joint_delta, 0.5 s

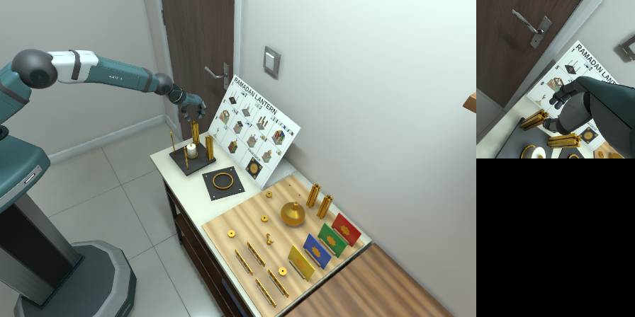R joints -58 55 67 21 1, 431 634 175, 0 1 -100, 53 85 1, 31, tips 14 24 124, 24 70 125, 7 70 125. Torso joints 738. Base. Camera 953 -165 943, -25 63 -73, 92 40 3

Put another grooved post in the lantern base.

R572507451540395501t500500500i500500500m500500500 B500500500
